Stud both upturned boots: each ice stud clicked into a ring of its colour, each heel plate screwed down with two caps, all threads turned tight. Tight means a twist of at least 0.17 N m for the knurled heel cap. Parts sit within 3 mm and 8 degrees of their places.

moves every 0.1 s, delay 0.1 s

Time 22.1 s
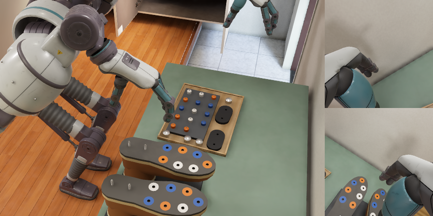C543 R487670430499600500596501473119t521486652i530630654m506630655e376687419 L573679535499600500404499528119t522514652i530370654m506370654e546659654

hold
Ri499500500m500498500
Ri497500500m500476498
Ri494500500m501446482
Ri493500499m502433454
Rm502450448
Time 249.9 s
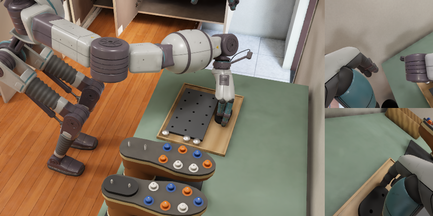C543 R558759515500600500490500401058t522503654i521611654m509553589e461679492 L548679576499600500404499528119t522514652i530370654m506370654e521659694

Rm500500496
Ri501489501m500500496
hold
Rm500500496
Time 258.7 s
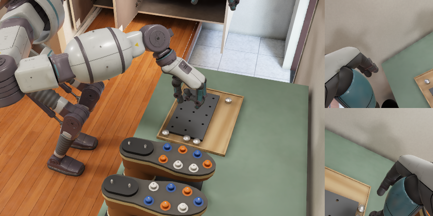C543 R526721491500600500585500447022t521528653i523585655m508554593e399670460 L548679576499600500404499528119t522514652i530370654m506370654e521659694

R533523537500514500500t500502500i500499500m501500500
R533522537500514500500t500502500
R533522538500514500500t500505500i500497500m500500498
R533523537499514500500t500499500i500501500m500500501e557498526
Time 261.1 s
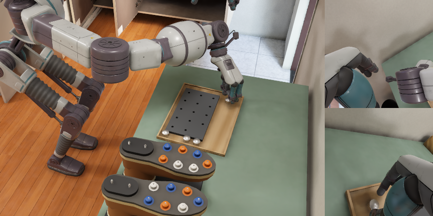C543 R565756534500600500541500409018t521531653i523585654m509554593e462680492 L548679576499600500404499528119t522514652i530370654m506370654e521659694

R499508500
R500505500t500504500e499505499
Rt500503500i500497500e499504499
Rt500503500
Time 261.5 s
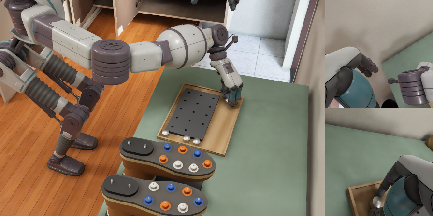C543 R565758534500600500541500409013t522535653i523582654m509554593e462682492 L548678576499600500404499528119t522514652i530370654m506370654e521659694

Rt500503500i500497500
Rt500503500i500497500
Rt500503500i501496500
Rt500499500
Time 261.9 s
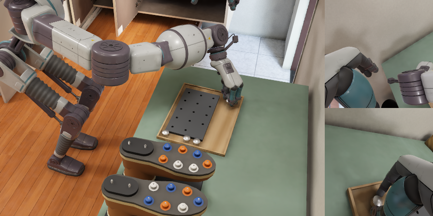C543 R565758534500600500541500409009t522538653i523581655m509554593e462682492 L548679576499600500404499528119t522514652i530370654m506370654e521659694

Rt500502499i500497499
Rt501507498i501492498m500500497
Rt501514496i501488496m500499496
Ri502488497
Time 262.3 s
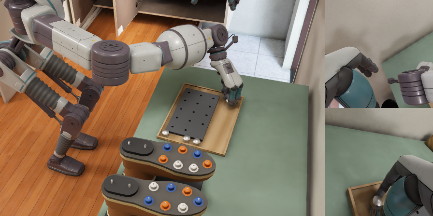C543 R565758534500600500541500409007t522539652i523579654m509554591e462682492 L548679576499600500404499528119t522514652i530370654m506370654e521659694

Rm500500496
R500500501m500500496
Rm500500496
Rm500500496
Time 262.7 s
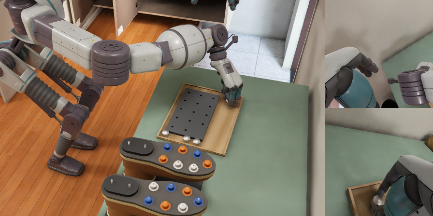C543 R565758534500600500541500409006t522540652i524579654m509554586e462682492 L548679576499600500404499528119t522514652i530370654m506370654e521659694

hold
Rm500500496
R500499500
R500495500m500500497
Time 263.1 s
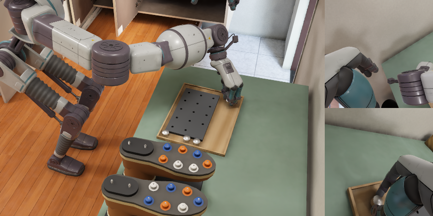C543 R565758534500600500541500409006t522540652i524579654m509554582e462682492 L548679576499600500404499528119t522514652i530370654m506370654e521659694

R499488499
R496479494500498500500m500501498
R492473488500495500500
R484471474500490500500e469489473
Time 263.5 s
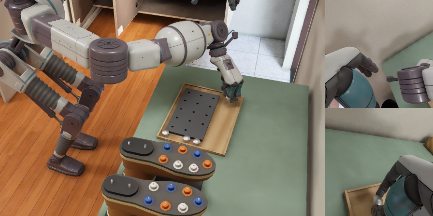C543 R564751531500600500544500410007t522540652i524579654m509555579e459677489 L548679576499600500404499528119t522514652i530370654m506370654e521659694

R476471463500486500500e455492463
R471473456500485500500
R471473456501484500500
R472474457501484500500
